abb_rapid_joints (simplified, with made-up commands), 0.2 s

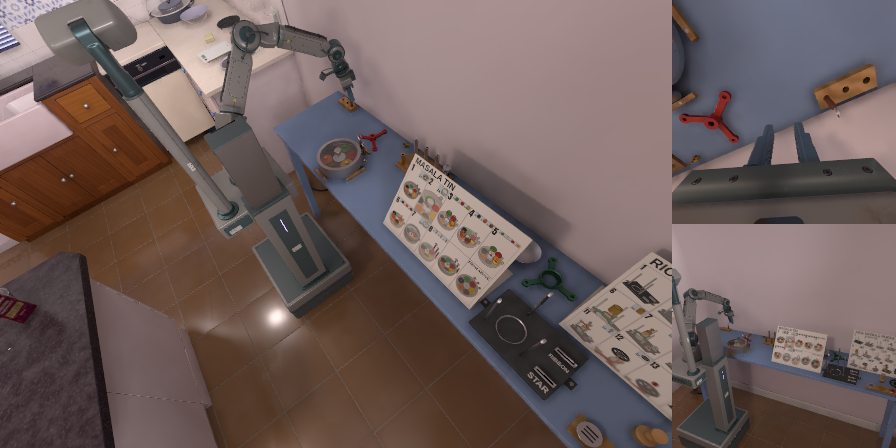R joints 54 46 -45 90 36 50 3, 108 -593 137, -6 -15 -99, 92 -39 0, 26. Torso joints 533. Base. Camera -1002 56 993, 54 -19 -82, -55 -82 -18
MoveAbsJ [54.3,45.8,-45.2,90.1,35.6,49.9,3.3], v10, fine, tool0;
g_MoveTo 26.2;
Set_torso [532.7];
Set_base [0.0,0.0,0.0];

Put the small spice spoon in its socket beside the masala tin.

MoveAbsJ [55.0,46.8,-41.7,86.0,34.8,50.8,-1.9], v200, fine, tool0;
